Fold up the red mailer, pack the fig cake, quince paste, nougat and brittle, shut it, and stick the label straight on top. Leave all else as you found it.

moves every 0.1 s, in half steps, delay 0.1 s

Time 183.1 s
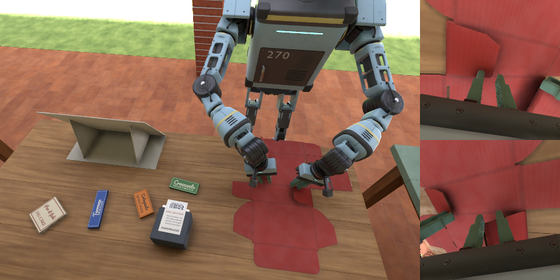C552 R554708358534594497407534513023e497646425 L586713356467594504407467513022e659648404

R508544501
L501502494
hold
hold
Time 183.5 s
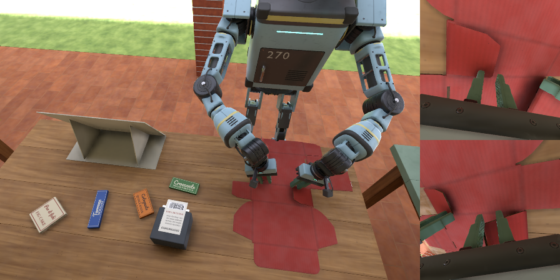C552 R554708358534594497407534513022e497646425 L586714356467594504407467513022e659648404

R506528499 L500506496
R504514498496498502508 L500512496
R506500497 L500514496
R505488494496500500513e494488497 L500516496
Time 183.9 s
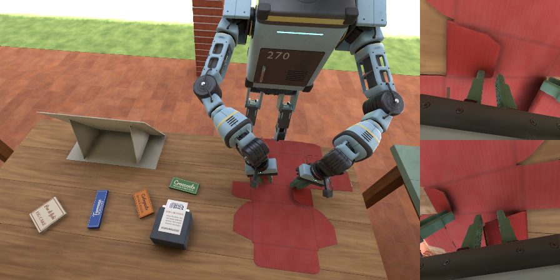C552 R555707358534594497407534512030e497646425 L586714356467594505407466512021e659648404

R501472492496500502500 L500520496
R495464489498500504509 L500524496
R487464491499500506500
R481466492501500508510
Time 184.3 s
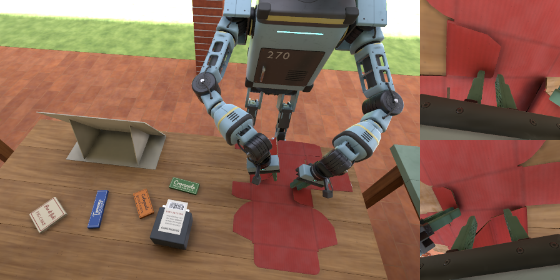C552 R554701357532595496406532511050e496643424 L586714355467594504407466512021e659648404

R471468489503500510500
R461474488503500512500
R449480487503500514500
R441486486503500514500
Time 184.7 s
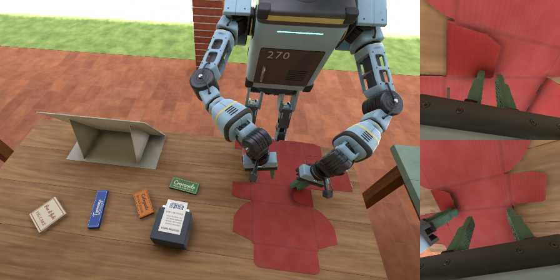C552 R547694356524597497404524511060e494637422 L586714355467594505407467512021e659648404

R435492485503500514500
R431498487503500514500
R437502492501500514500
R446506495501500512500
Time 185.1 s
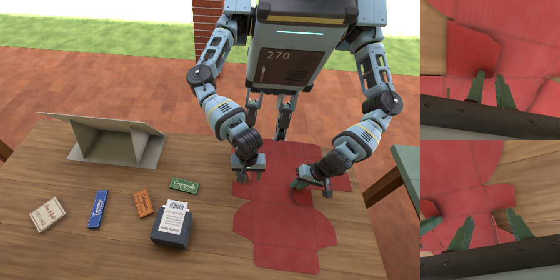C552 R531691354512599498401512512060e490633423 L586714355467594505407467512021e659648404

R466506497
R490504497502500502500
Re500492496
hold
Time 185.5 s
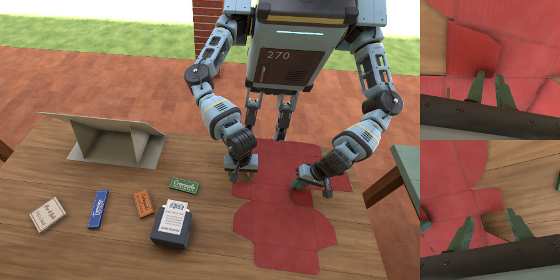C552 R527692354508600499401509512060e489632423 L586714355467594504407467512021e659648404

R498502496
hold
hold
R500506496
R499506494
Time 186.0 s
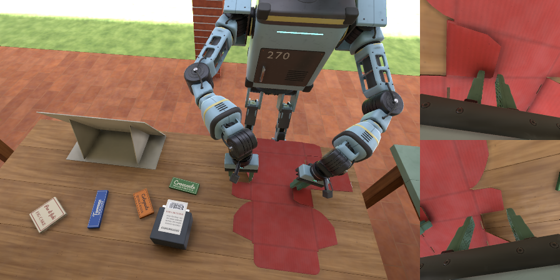C552 R527692353508600499401508512060e489632423 L586714355467594504407467512021e659648404

R499506494
hold
hold
R496540500
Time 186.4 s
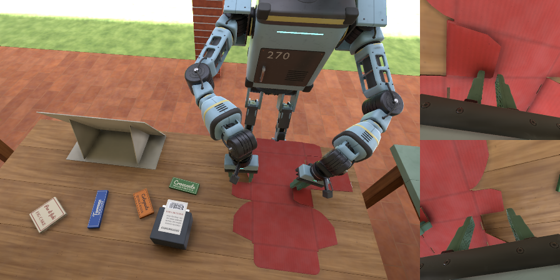C552 R527692353508600499401509512060e489632423 L586714355467594505407467512021e659648404

R492576501
R492586499
R494576497
R496558500
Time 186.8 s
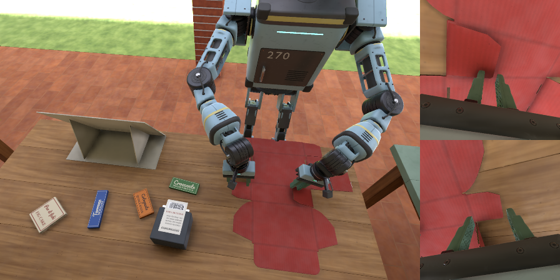C552 R525707354509600499401509512060e492640424 L586714355467594505407467512021e659648404

R498540500
R498530496
R500530498
R506522497
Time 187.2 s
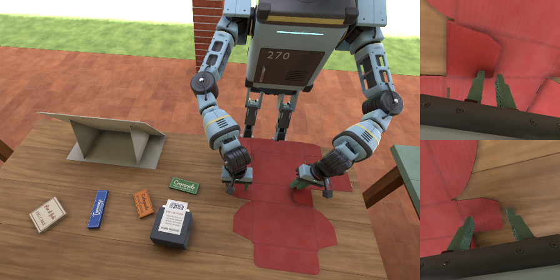C552 R525714354508600499401508512060e494642424 L586714355467594504407467512021e659648404

R513514495
R517508496
R523508494
R525508494
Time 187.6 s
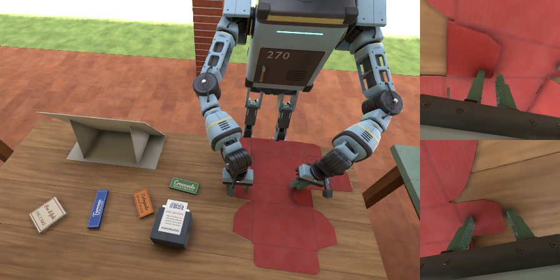C552 R526717354507600499401507512061e496643424 L586714355467594504406467512021e659648404

R525506494
R519498496
R519486496
R520474496
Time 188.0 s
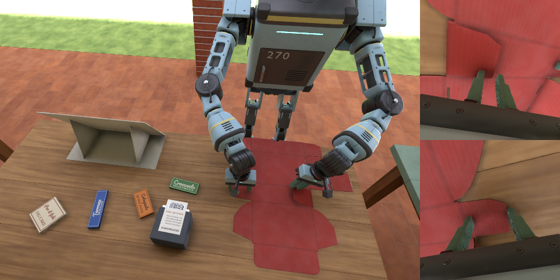C552 R528717353506600499401506512062e498643423 L586714355467594504406467512021e659648404

R522470496e492482495
R528468497
R537466496
R545468494
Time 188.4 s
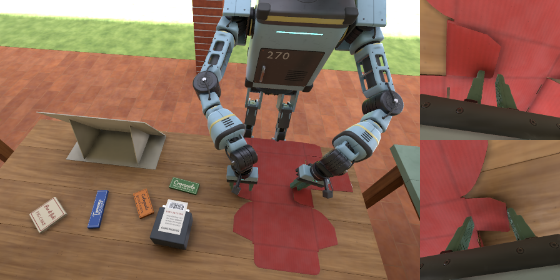C552 R530709353506600499401506512062e496639422 L586714355467594504406467512022e659648404

R551472495499498490492
R555478493499498486500
R557488494500498484478
R557500496498498480500
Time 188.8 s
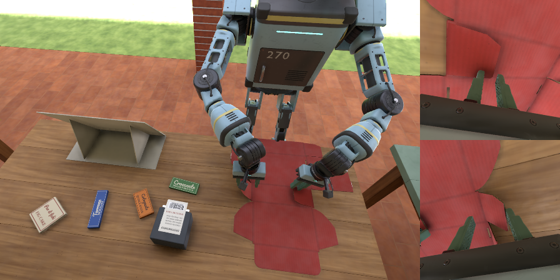C552 R535701352508600498401508513057e498637421 L586714355468595504406467512022e659648404

R555516495498498476484
R547530497500500476500
R539538496500500478495
R528548497500500480500
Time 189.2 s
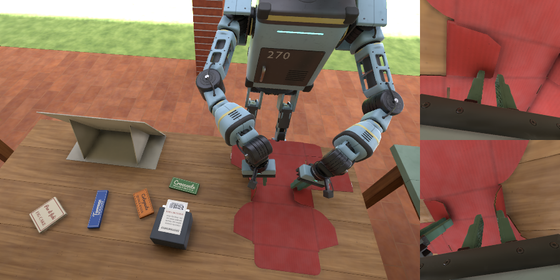C552 R548698350523597497403523512020e501639420 L586714355467594504407467512021e659648404

R522552498500500484500
R529530493497500488500
R527532495499500494500
R519532496
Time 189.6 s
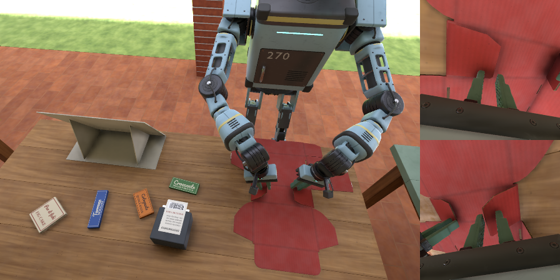C552 R553707350533594496406533511022e504644421 L586714355467594504406467512022e659648404

R512528497
R506526497
R504524496 L498522502
R502522496 L498512502
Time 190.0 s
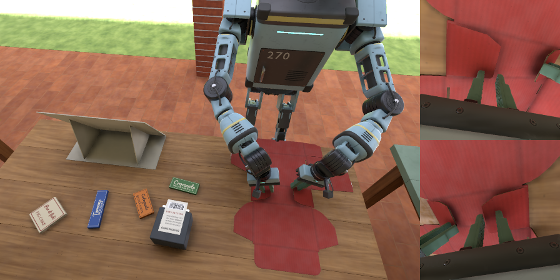C552 R556712350533594496407534511022e508646421 L586714355467594504406467512022e659648404

R500520498 L500494502
R498520498 L510456497500500498500e517474492
R498524498 L525418490499500492500e528452485
L543408492499500490500e538448486
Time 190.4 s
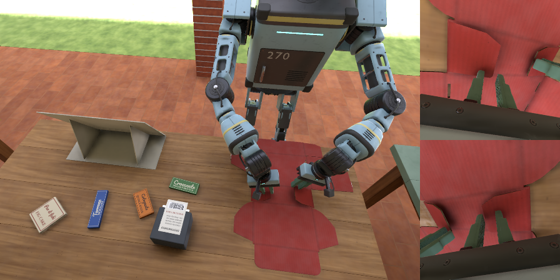C552 R556714350534594496407534511021e509646421 L588707354469595503406469512022e663643402

L556424502501500488540e549458493
L577452510499500488540e566470505
L596482522499500488540e581484518
R500524502 L604500526501500488500e584490528
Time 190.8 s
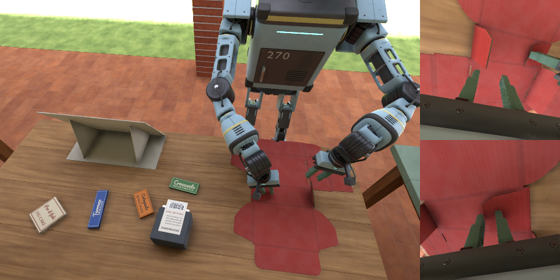C552 R556714350534594496407534511021e509646421 L600693355477597502404476513045e672636402

L602512528501500488500e579494534
L600524530499500488500e577498538
L597536534499500490500e570500541
L595542536501500490500
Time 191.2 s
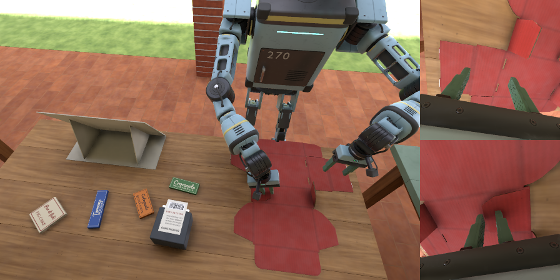C552 R556714350533594496406534511021e509646421 L625695363486599501402486512070e694635412

L589544531499500490500
L566568523501500490500
L539584512501500494500
L516576504
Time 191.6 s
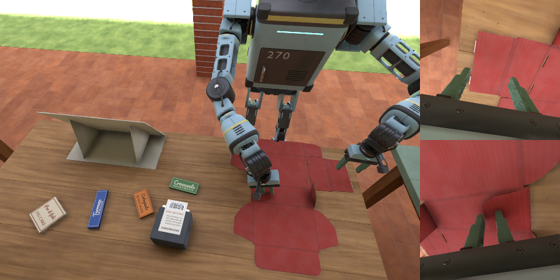C552 R556714350533594496406533511021e509646421 L641705370492600501401492512070e702636418

L504554500
L490530499
L480510500
L474506499
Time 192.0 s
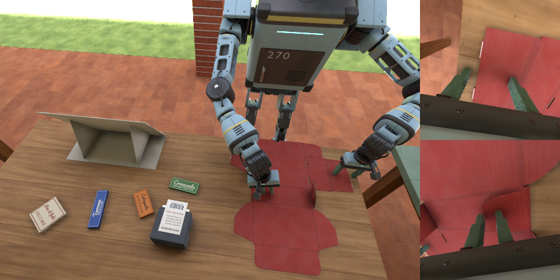C552 R556714350533594496406533511021e509646421 L643717371494600501401494512071e701641420

L474504501
L478496500
L486486499
L484474498501500508500e506484497
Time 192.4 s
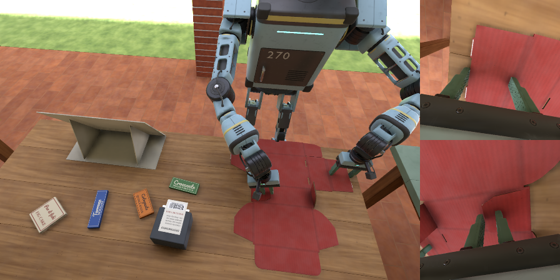C552 R556714350533594496406533511021e509646421 L639716371495600500401495512072e699642418

L480466498501500512500
R500524502500500498500 L474464499501500514500
L466464501502502516475
L470470499502502520500
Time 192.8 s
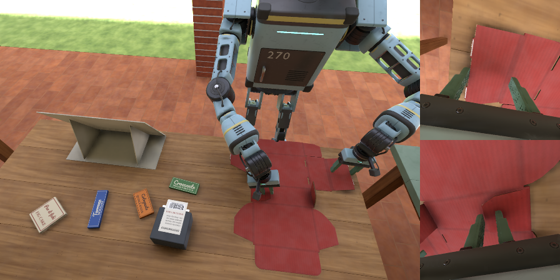C552 R556714349533594495406533511021e509646421 L638710372490600501401490511073e701639418

L474478497502502522461
L470492497502502522500
L464504498502504522473
L462512500502504518500
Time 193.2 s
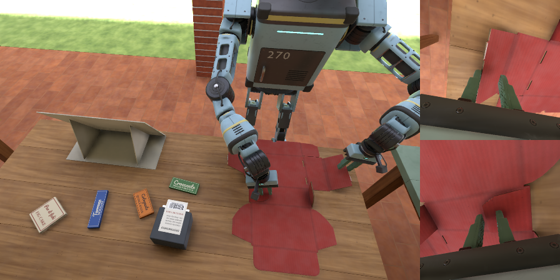C552 R554714349531595494406532511024e509646421 L637704372480598502403480510025e704637421

L458520502501504514491
L460526502
L460532502
hold
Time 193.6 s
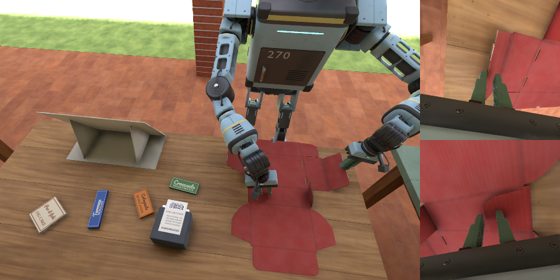C552 R554714349531595494406531511023e509646421 L636702372477597502403477511013e704637421

L462530500501504508516
L468522501501504506500
L480510498500502502535
L500488496497502494500
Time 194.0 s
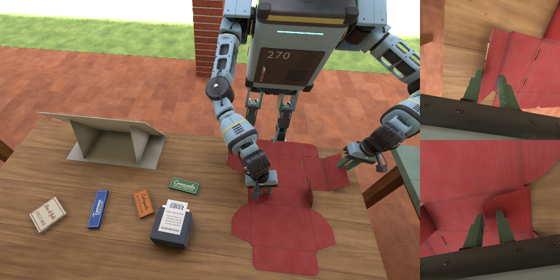C552 R554714349531595494406532511023e508646421 L635703372479598503403478511042e703637419

L521472492495502485500
L521478494499500488500
L508494497500500496500
hold
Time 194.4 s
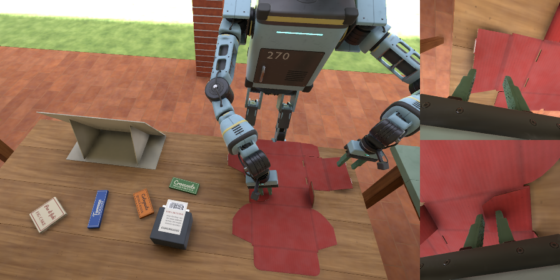C552 R555714349532594495406533511022e509646421 L637699371487599501402487512050e703635419

hold
hold
hold
L502506498
hold
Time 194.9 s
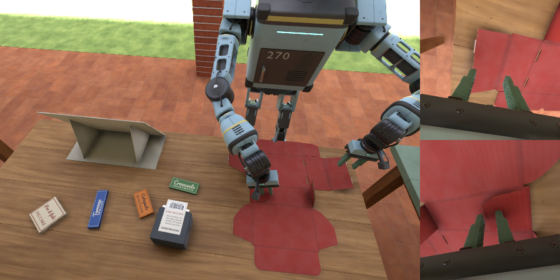C552 R555714349533594495406533511022e509646421 L638699371487599501402487512050e703635419

L500506496
hold
hold
hold
R509512507
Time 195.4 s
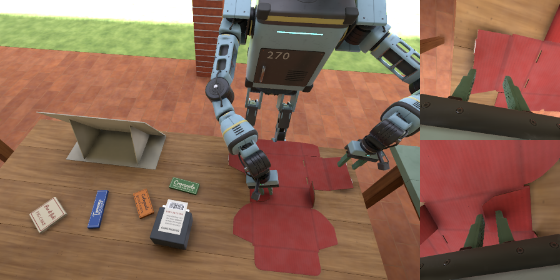C552 R555714349533594495406533511022e509646421 L638699371487599501402487512050e703635419

R509492507e492494499
R512452503502500500500e482476494
R514414503500500504500e477460490
R514408521499500508500
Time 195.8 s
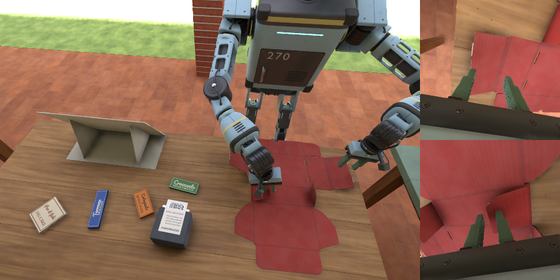C552 R557706349532595495406532511022e506644420 L638699370487599501402487512050e703635419

R512418543499500508538
R507448573499500508500
R501472595501500508500
R497492606501498508500
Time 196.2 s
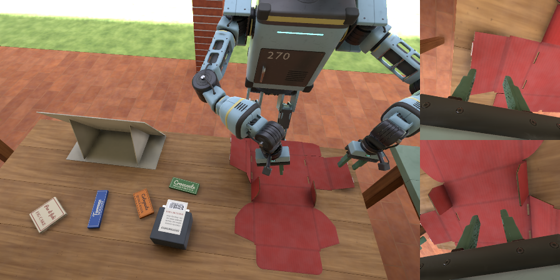C552 R559690361526596494404526511046e496637421 L638699370487599501402487512050e703635419

R495502610501498506500e443504530
R493510610501500506500
R493512608501500508500 L497500508
R489514607501498508500 L486496541498500500500
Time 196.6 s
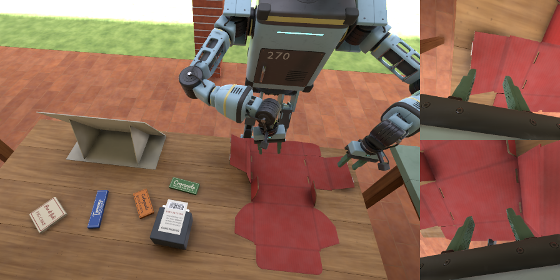C552 R558690388519598493403520510060e481639430 L637699371487599501402487512050e703635419

R480518602501498508500 L474492578496498498510
R457530584499500508500 L467496593496498496500
R431542563499500508500e442504553 L463504593496498496500e505504507
R417548546501500508500e440498558 L457524586496498498500
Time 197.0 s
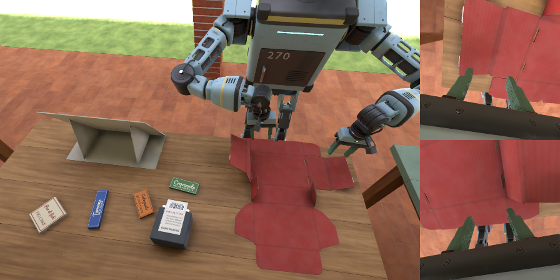C552 R551695405514599492402515510060e474641437 L632698387489599498401489511060e706636422

R414552536501500508500e443498563 L458542578496500498500
R421562528501500506500 L467560565496500498500
R433568523500500504500 L481570548
R460566514 L491566527
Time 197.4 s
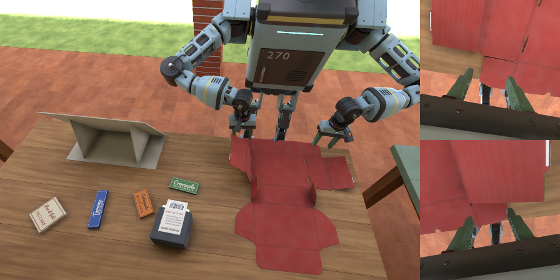C552 R533707413509599492401510510060e462641450 L624708403491599494401491511060e704641422

R488552503500500502500 L499550506
R506534499 L496532502500500500500
R514516499 L488516501
R516508500 L482510502
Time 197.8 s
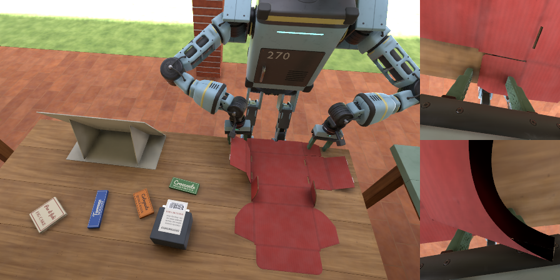C552 R531717414507599492401507510061e461645454 L623717405492600494401493511062e701647423

R520508498 L476510504
R526508501 L473508505
R530504505 L475506508
R527496515501502494500 L481498512501502508500
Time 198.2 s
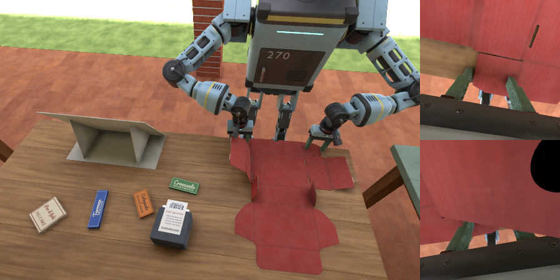C552 R534717414505600492401506509061e463647452 L620717405494600494401495511062e698649421

R520486524501504494500 L488488517501504506500
R520474524 L492476517499504506500
R524466520499502494500e499490494 L488468515499504506500
R523466512 L485466511
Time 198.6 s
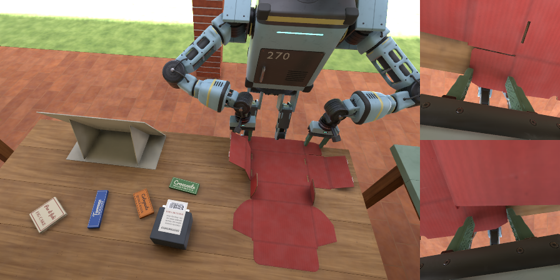C552 R537712419507599492401508512060e463646452 L619713409492599494401493513060e699648421

R520466502 L483464504e491486485
R524466496 L476464502502500504500
R531468495500500496494 L469470505502502504494
R535474495501500494500 L467476507501502506500
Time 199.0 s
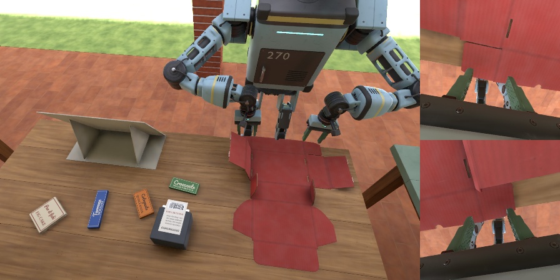C552 R542705418508599492401509512057e464645449 L614706409490599494401491514060e697646419

R535478495499500492486 L465478505501500508485
R532484497499500486500 L465484505503500512500
R533490495498498482487 L465490505502502516486
R533500495498498482500 L467500505502502518500
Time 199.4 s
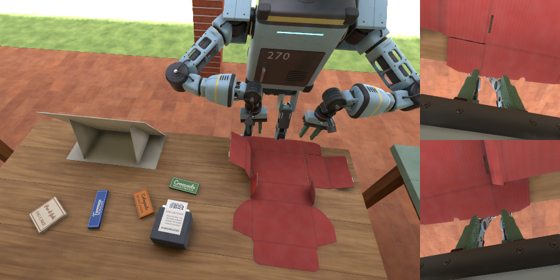C552 R550701417517598491402518512033e467645446 L607701411482598496403483514033e693647417

R534510497498500484495 L467508505502500518495
R535520495500500484500 L468518503504500517500
R533526493504498484500 L466526501507502515500
R527532493505498488500 L470532501507500511500
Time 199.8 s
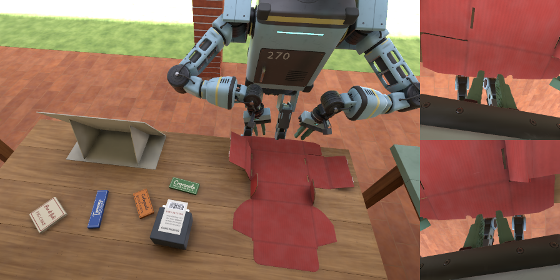C552 R558705416530595491406531511022e469650447 L598705411468595499406469514022e692651418

R523534494505500494500 L476534502506500505500e484514498
R517530496502500496500 L482530500504500502500
R512524497502500498500 L488524499504500500500
R508526499504500500500e511506493 L492526499504500500500
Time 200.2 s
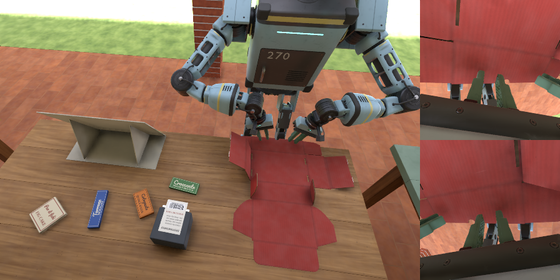C552 R562711415533594494407534511022e472654447 L594711411466594503407466513022e689654418

R506526497 L494526499504500500500
R502516496502500500500 L498518500
hold
R500500500 L500500500
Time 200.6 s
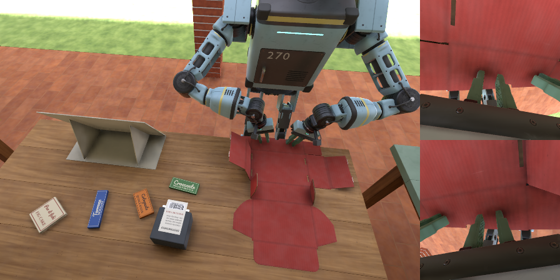C552 R563715415533594496407534512022e474655446 L593715411466594505407466512022e688656419

hold
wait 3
R500498504 L498498502
L498496502
L500498500
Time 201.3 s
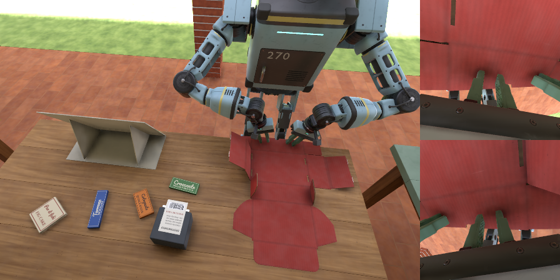C552 R563715415533594496407534512022e473655446 L593715411466594505407466512022e688656419

hold
hold
R470482503499500508538 L535484495497500490538
R437468506498500518500 L571472491494500481500
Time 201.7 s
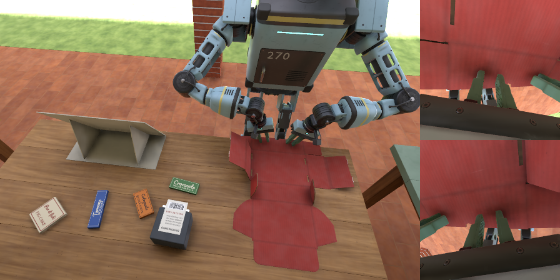C552 R560713415531595496406531512026e472653446 L596713411469595504406469513027e689654418

R423478506498500522500 L586480488492498479500
R417500508500500524500 L590498487494498479500
R415510508500500524500 L590506487494500479500e545468517
R419514508498500522500 L588510487494500479500
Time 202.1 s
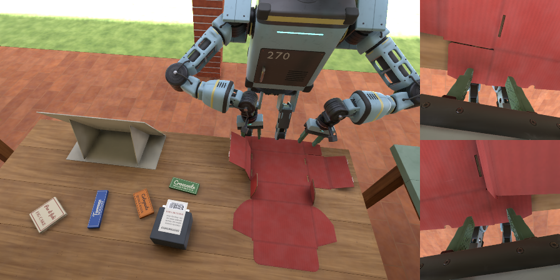C552 R542711417514599494402515512060e464647451 L616711408484599498402485513060e700647422

R443522504499500514500 L565522488495500485500
R468532501e491498511 L539534492
R486532499 L517532496
R496524498 L506524497
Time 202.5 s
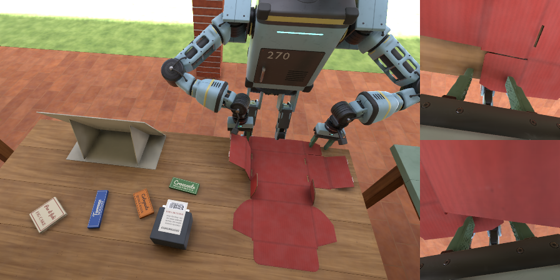C552 R533717418508600494401508512060e461646454 L626717406491599496401491513060e704646425

R500516500 L502518498
hold
L500516498500500500500
hold
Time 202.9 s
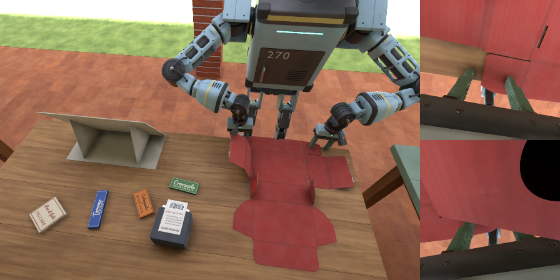C552 R533717418506600494401507512060e462646454 L626717406492600496401493513059e704646425

L500516498
hold
R502510498 L494512499
R504506496 L488508501502498504500
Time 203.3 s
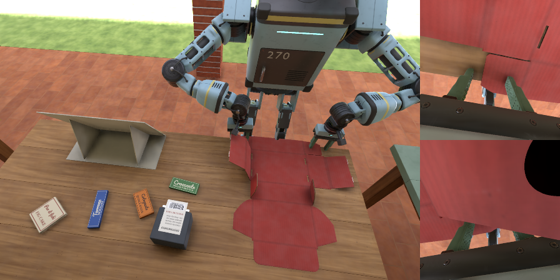C552 R533717418506600494401507512060e462646453 L626717406493600496401494513060e703647424

R508506497 L482506502
R515506495 L476506504
R520506496 L474506503
R523504494 L478506504
